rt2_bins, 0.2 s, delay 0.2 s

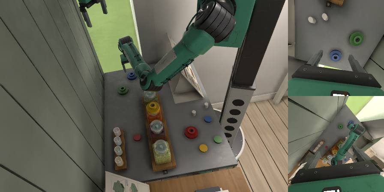R 594 187 613, 0 0 -100, -20 -98 0, 110. L 573 8 141, -1 0 -100, 85 52 -1, 88. Base. Camera 63 951 1062, 29 -59 -75, -95 -30 -13

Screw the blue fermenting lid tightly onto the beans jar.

0 128 128 128 128 128 128 0 140 113 106 128 129 180 52 128 128 128
